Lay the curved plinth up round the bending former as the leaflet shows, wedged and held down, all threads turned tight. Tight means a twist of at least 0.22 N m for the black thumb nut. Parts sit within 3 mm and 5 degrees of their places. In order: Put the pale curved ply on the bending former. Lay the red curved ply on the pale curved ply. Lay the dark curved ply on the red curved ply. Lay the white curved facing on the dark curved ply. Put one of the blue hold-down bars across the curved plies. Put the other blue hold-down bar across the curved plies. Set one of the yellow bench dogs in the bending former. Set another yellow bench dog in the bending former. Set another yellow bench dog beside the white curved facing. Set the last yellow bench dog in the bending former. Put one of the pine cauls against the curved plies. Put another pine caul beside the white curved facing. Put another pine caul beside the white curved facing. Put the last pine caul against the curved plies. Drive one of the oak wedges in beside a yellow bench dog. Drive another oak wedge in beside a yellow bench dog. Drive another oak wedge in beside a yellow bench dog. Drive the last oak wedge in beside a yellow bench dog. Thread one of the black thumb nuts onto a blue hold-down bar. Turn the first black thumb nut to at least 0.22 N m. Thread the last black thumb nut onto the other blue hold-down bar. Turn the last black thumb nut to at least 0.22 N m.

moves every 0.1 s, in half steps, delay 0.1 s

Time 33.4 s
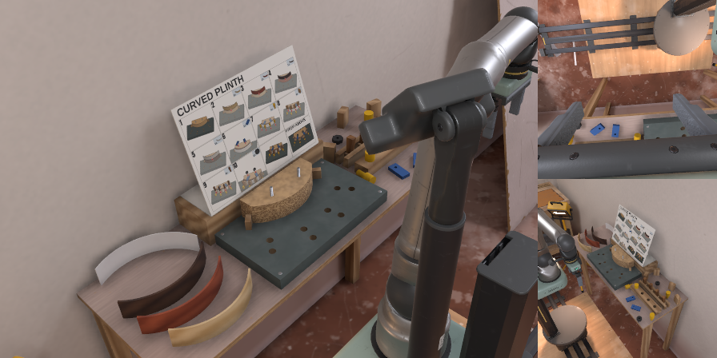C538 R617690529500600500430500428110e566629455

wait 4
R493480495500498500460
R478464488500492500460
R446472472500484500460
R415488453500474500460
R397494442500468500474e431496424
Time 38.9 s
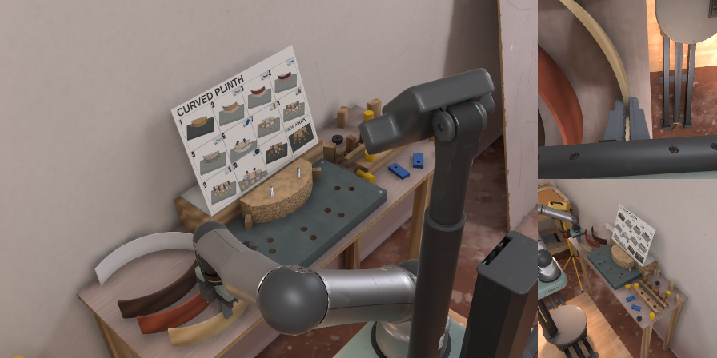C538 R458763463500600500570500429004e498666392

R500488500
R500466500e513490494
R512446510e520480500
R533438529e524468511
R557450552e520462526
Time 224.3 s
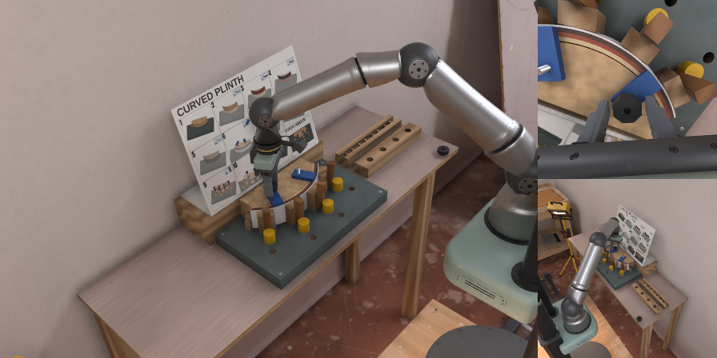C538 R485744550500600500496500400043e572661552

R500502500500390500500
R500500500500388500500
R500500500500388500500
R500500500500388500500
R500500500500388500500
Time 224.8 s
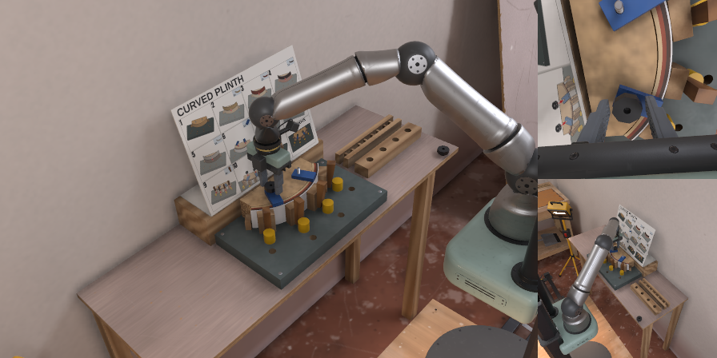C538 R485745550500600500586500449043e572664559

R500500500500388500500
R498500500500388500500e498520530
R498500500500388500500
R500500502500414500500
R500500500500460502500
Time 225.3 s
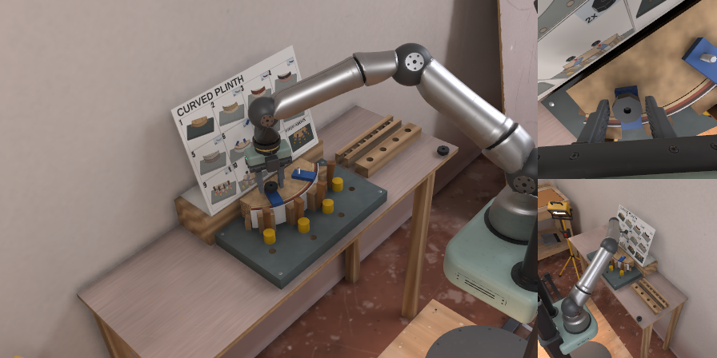C538 R484744550501600500590500544043e571668565

hold
R500500500500500500500
hold
hold
R500500500500500500460
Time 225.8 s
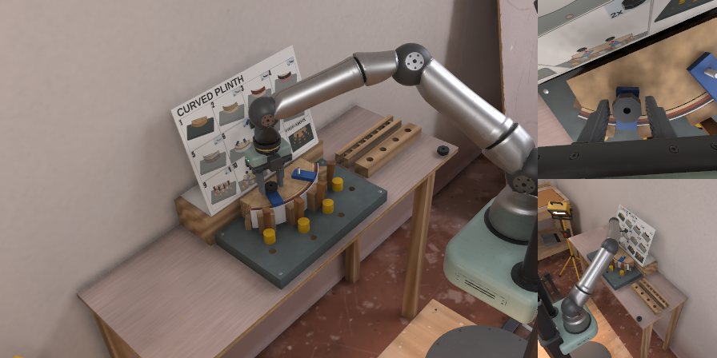C538 R484745550500600500588500547043e572668566

R500500498500500500460
R500500500500500500460
R502500500500500500490
R502500500500526500490
R502500500500570500490
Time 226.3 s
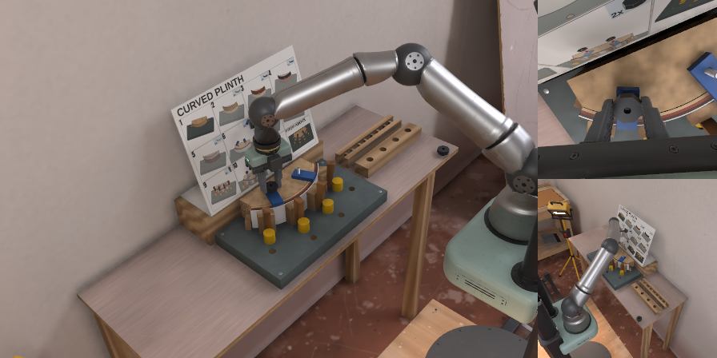C538 R484745550500600500591500541032e572668565

R502500500500602500500
R502500498500612500500
R500500498500614500500
R500502500500612500500
R500502500500612500500e498490479
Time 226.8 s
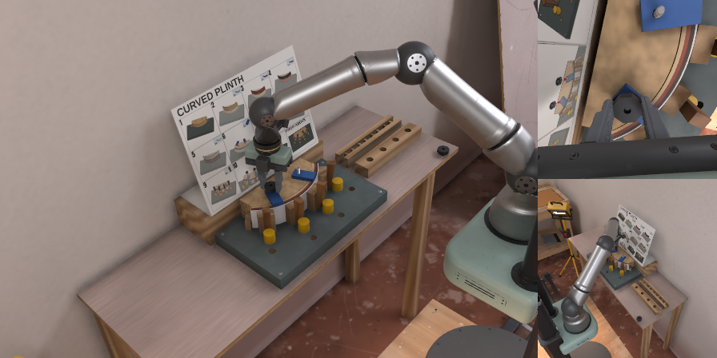C538 R484745550500600500582500443032e572663558

R500502500500612500500
R500502500500612500500
R500502500500612500500
R500502500500610500500
R500502500500612500500
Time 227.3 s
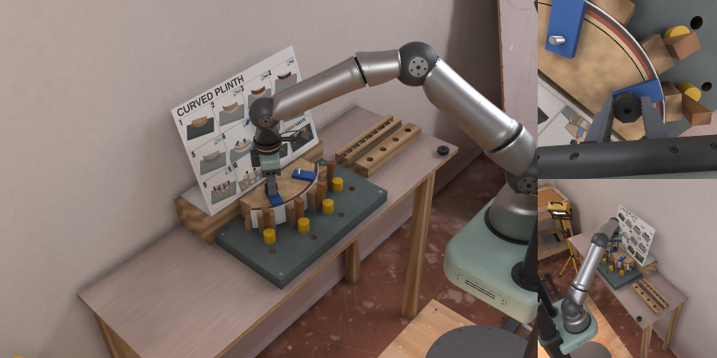C538 R485745550500600500490500400032e571660551

R500502500500612500500
R500502500500612500500
R500502500500612500500
R500502500500612500500
R500502502500612500500
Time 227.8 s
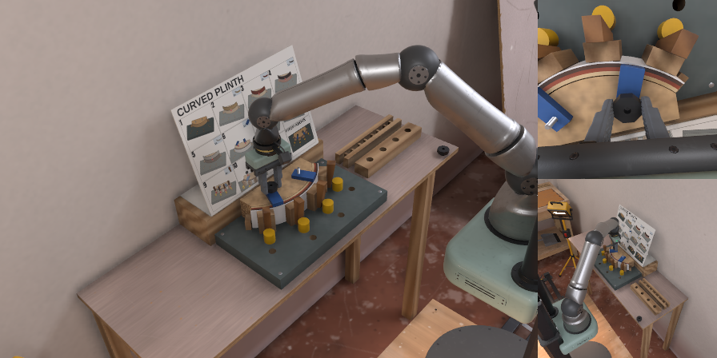C538 R484745550500600500413500451032e571659544

R500502502500612500500e499498482
R500502502500610502500
R500502502500612500500
R502502502500612500500
R502502502500612502500
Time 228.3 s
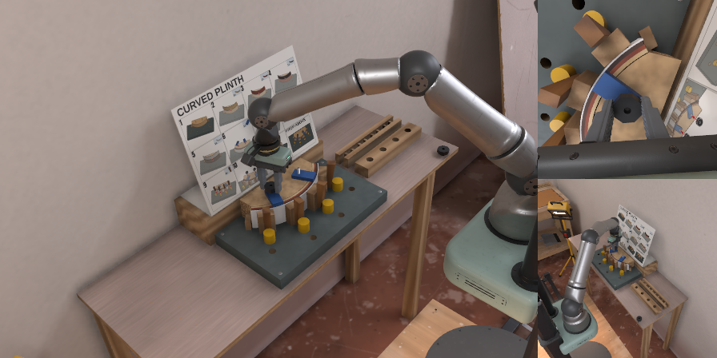C538 R484745550500600500421500562032e569659536

R502502502500612500500
R502502500500612500500
R502502500502586500500
R502502500500540500500
hold
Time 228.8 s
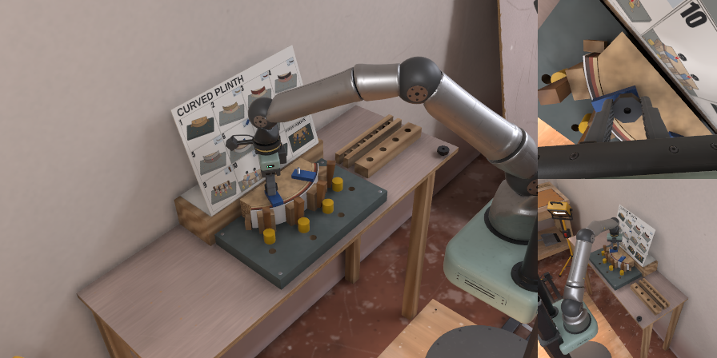C538 R484745550500600500491500600032e568659531

hold
R502502500500500500511
hold
hold
hold
R500500500500490500500
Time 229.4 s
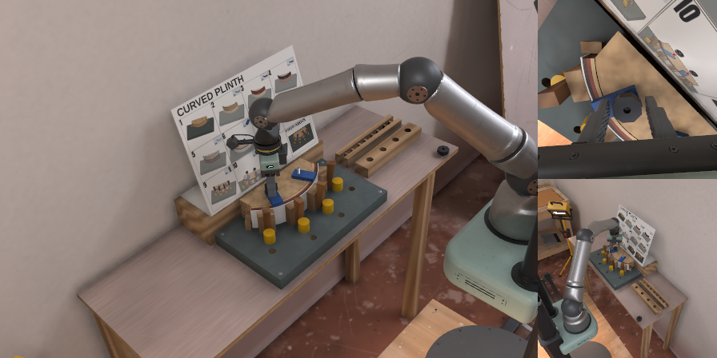C538 R484745550500600500492500600043e568659531

R500500500500452500500
R500500500500412500500
R500500500500394500500
R500500500500390500500
R500500500500388500500
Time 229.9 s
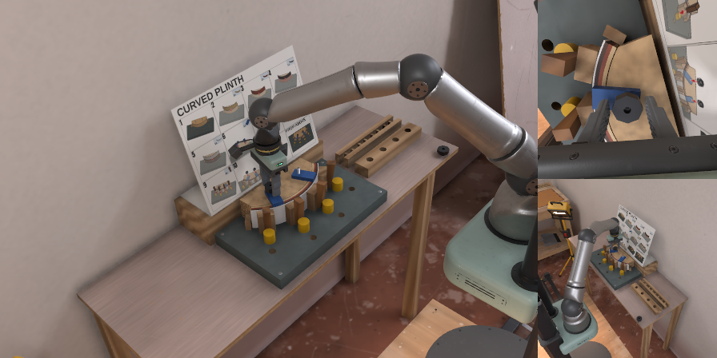C538 R484745550500600500432500573043e569659536

R500500500500388500500
R500500500500390500500
R500500500500390500500e506502534
R500500500500390500500
R502500500500390500500
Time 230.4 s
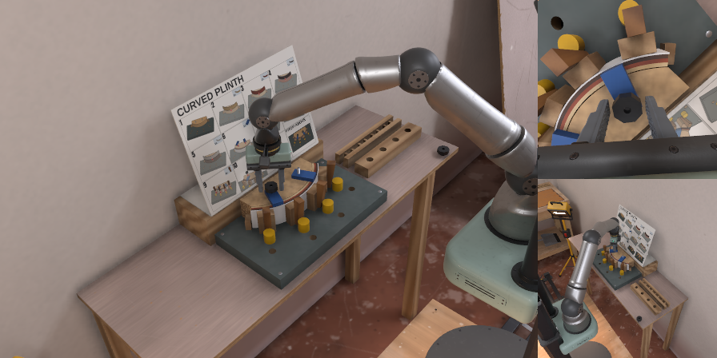C538 R484745550500600500403500476043e570659544

R500500498500390500500
R500500500500390500500
R500500500500390500500
R500500500500390500500
R500500500500390500500
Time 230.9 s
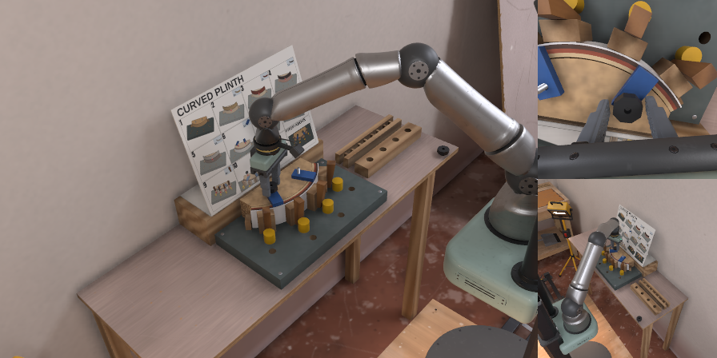C538 R485745550500600500473500404043e571660551

R500500500500390500500
R500500500500390500500
R500500500500388500500
R500500500502390500500e500516531
R500500500502390500500
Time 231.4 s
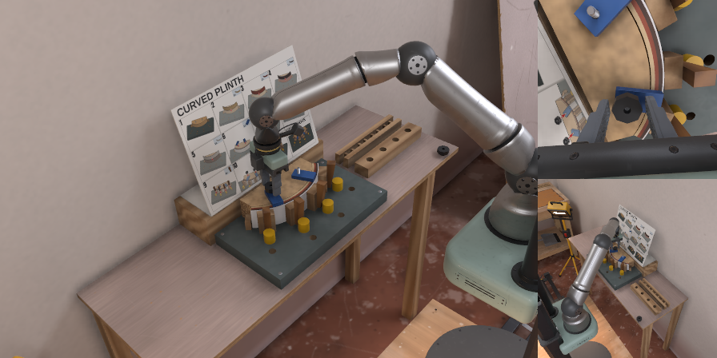C538 R484745550500600500571500429043e572663558

R500500502500390500500
R500500500500390500500
R500500500500390500500
R500500500500390500500
R498502500500390500500
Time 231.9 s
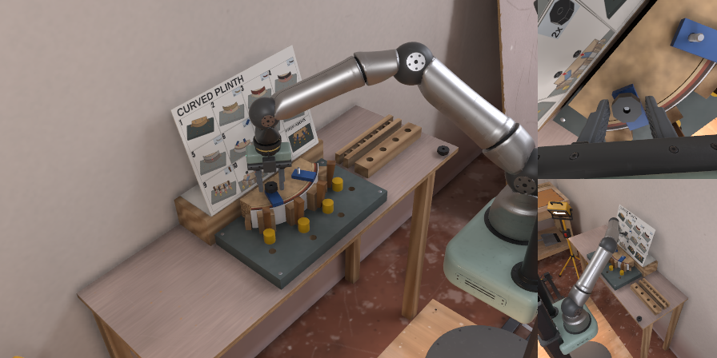C538 R485745550500600500596500527043e572668565

R500500500500398500500
R500500500500436500500
hold
R500500500500498500500
hold
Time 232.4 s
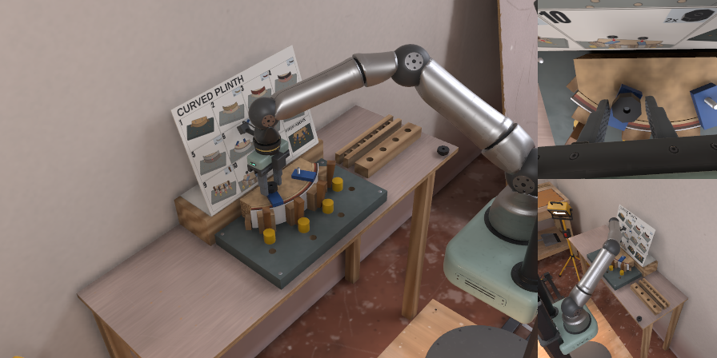C538 R484745550500600500564500577043e572670568

R500500500500500500460
R500500500500500500460
R500500500500500500467
hold
R500500500500508500500
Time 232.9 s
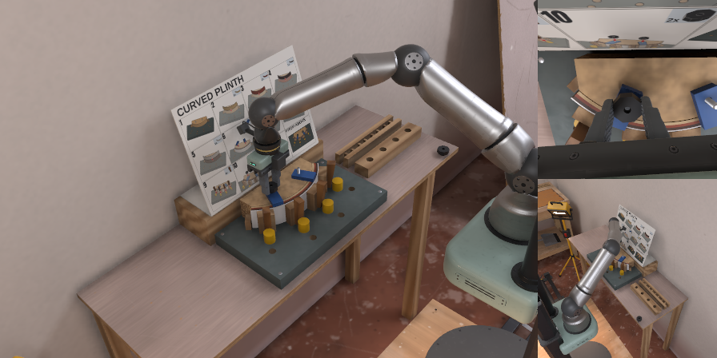C538 R484745550500600500564500577032e572670568

R500502500500548500500
R502502500500590500500e501488486
R502502500500608500500
R502502500500612500500
R502502500500612500500
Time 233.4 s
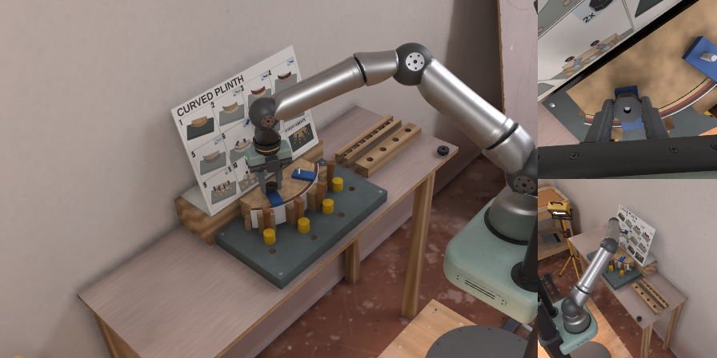C538 R484745550500600500600500509032e572666563

R500502500500612500500
R500502500500612500500
R500502500500610500500
R500502500500610500500e500490480
R500502500500612500500
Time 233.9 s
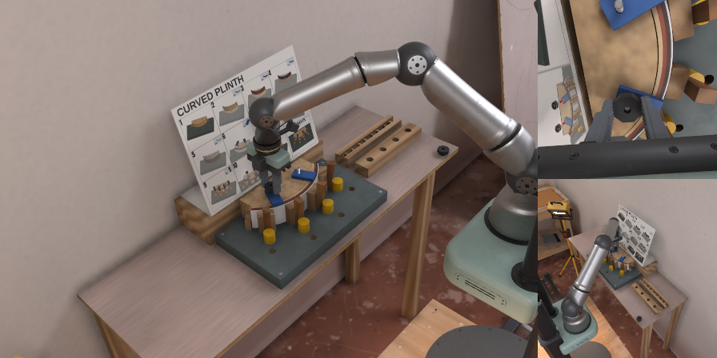C538 R484745550500600500556500417032e571663556

R500502500500612500500
R500502500500612500500
R500502500500612500500
R500502500500612500500
R500502500500610500500
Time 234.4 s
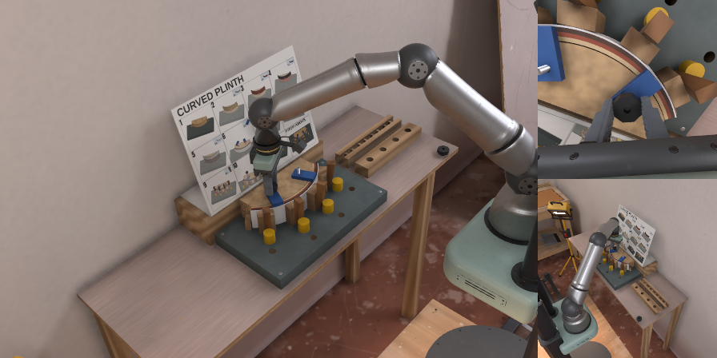C538 R484745550500600500455500411032e571660548

R500502500500612500500
R500502500500612500500
R500502500500612500500
R500502500500612500500
R500502500500612500500e499496482
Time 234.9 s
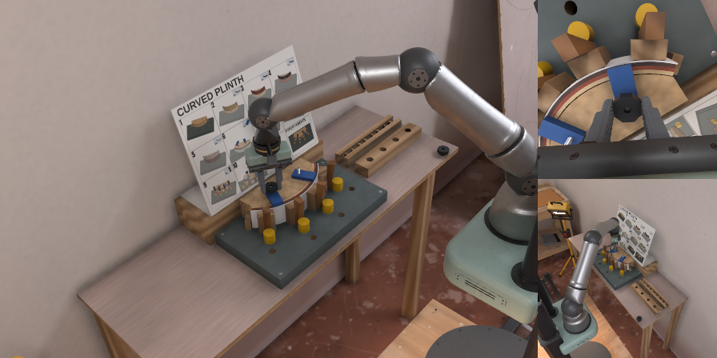C538 R484745550500600500400500497032e570659540

R500502500500610500500
R500502500500610500500
R500502500500612500500
R500502500500604500500
R500502500500564500500
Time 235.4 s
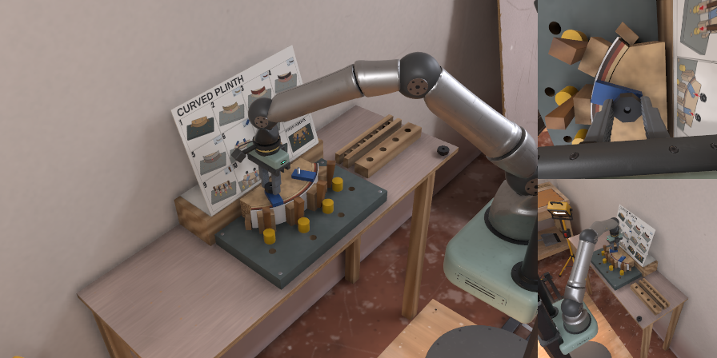C538 R484745550500600500447500585032e569659534

R502502500500522500500
hold
hold
R500502500500500500511
hold
R500502500
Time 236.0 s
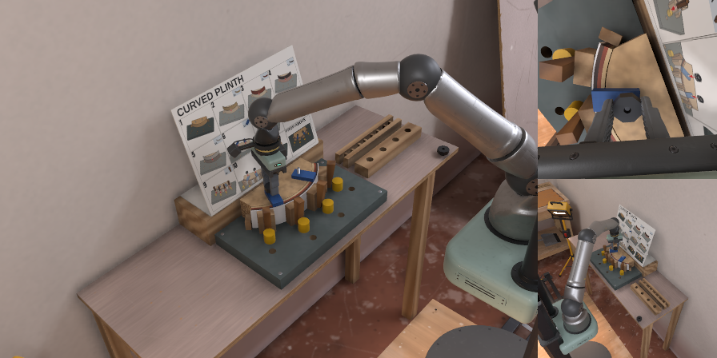C538 R484745550500600500456500590043e569659534

hold
R500500500500472500500
R500500500500428500500
R500500500500398500500
R500498500500388500500
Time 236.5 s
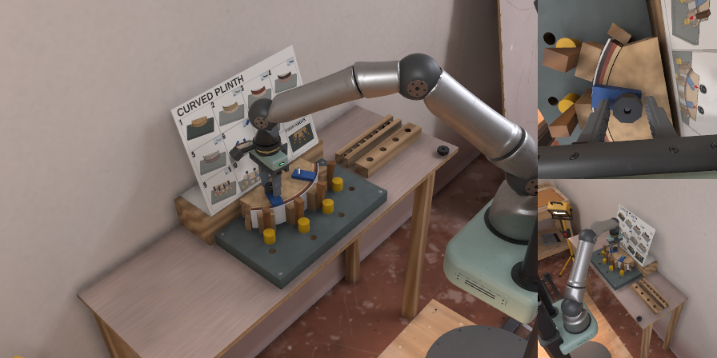C538 R484745550500600500427500568043e569659536

R500500500500388500500
R500500500500388500500
R502500500500388500500
R502500500500388500500
R500500500500388500500
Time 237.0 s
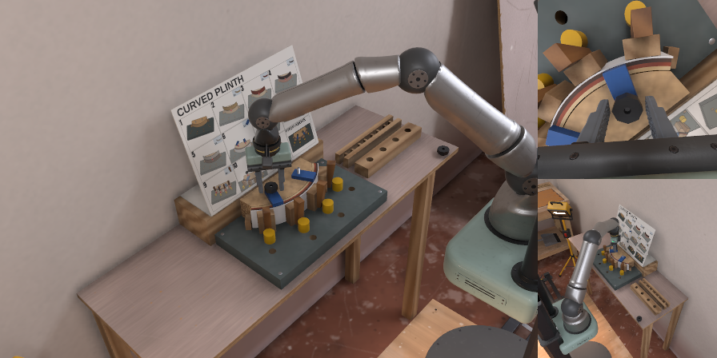C538 R484745550500600500402500479043e570659542

R500500500500390500500e504508533
R500500500500388500500
R500500502500388500500
R500500500500388500500
R500500500500388500500
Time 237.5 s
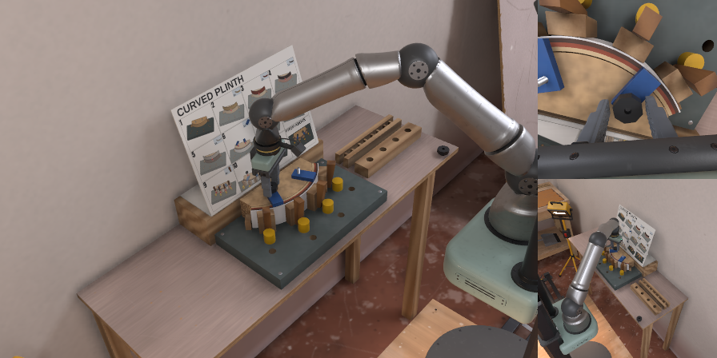C538 R484745550500600500482500402043e571661551

R500500500500388500500
R500500500500388500500
R500500502500388500500
R500500500500388500500
R500500500500390500500
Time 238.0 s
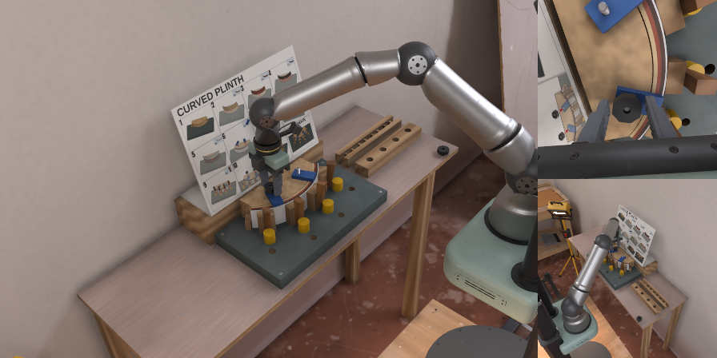C538 R484745550500600500578500437043e572664559

R500500500502388500500e500518531
R498502500502388500500
R500500500500388500500
R500500500500414500500
R500500502500460500500
